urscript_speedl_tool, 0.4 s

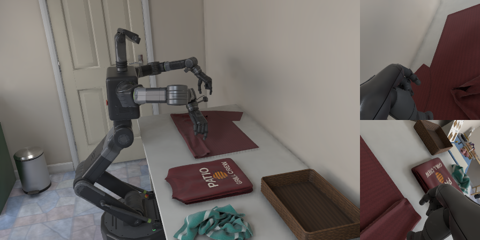R 59 763 1637, -11 99 -4, 54 3 -84, 40, tips 15 9 125, 15 84 126, 6 44 74, -10 40 66, -21 39 60. L 127 692 2160, 1 100 -1, -85 2 52, 40, tips 15 -9 124, 15 -84 125, 6 -44 74, -10 -40 66, -21 -39 59. Base. Camera 1667, -2 38 93, 100 7 0

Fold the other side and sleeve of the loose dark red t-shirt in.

speedl(in_tool([0.046, 0.026, -0.060, -0.08, 0.07, -0.59]), a=5) # right
rq_move(149) # right
set_thumb([0.000, 0.000, 0.000]) # right
set_index([0.000, 0.000, 0.000]) # right
set_middle([0.000, 0.000, 0.000]) # right
set_ring([0.000, 0.000, 0.000]) # right
set_little([0.000, 0.000, 0.000]) # right
speedl(in_tool([-0.010, -0.034, -0.007, 0.04, -0.03, -0.37]), a=5) # left
rq_move(149) # left
set_thumb([0.000, 0.000, 0.000]) # left
set_index([0.000, 0.000, 0.000]) # left
set_middle([0.000, 0.000, 0.000]) # left
set_ring([0.000, 0.000, 0.000]) # left
set_little([0.000, 0.000, 0.000]) # left
set_base([0.000, 0.000, 0.000])
